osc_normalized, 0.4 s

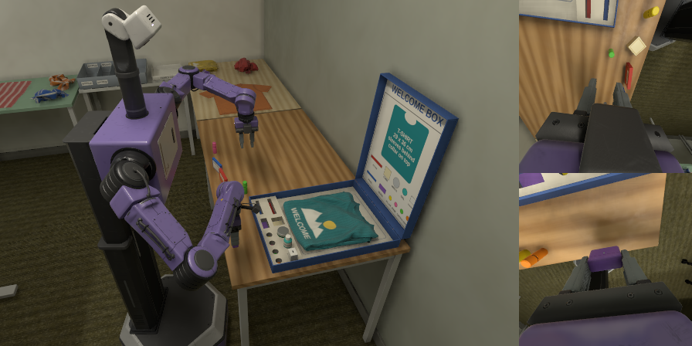R 328 -71 103, 0 0 -100, 23 -97 0, 55. L 371 321 261, 0 0 -100, -99 -16 0, 33. Base. Camera 428 -966 1056, 0 80 -59, 100 0 0

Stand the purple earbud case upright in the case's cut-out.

[0.248, 0.303, 0.014, 0.000, 0.000, 0.000, -0.12, 0.000, 0.000, 0.000, 0.000, 0.000, 0.000, 0.29, 0.000, 0.000, 0.000]
